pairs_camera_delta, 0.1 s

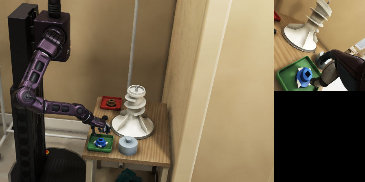R -183 216 1858, 7 84 53, 97 -18 15, 49, tips 12 8 104, 20 70 105, 6 70 105, -8 34 55, -18 32 50. Base. Camera 1208, 10 -86 -50

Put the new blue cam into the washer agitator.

position x=+0 y=+4 z=+2 rotation rx=-0.6 ry=-0.8 rz=+1.2 grip=+1 thumb thumb_x=+0 thumb_y=+0 thumb_z=+0 index index_x=+0 index_y=+0 index_z=+0 middle middle_x=+0 middle_y=+0 middle_z=+0 ring ring_x=-1 ring_y=+0 ring_z=+0 little little_x=+0 little_y=+0 little_z=+0
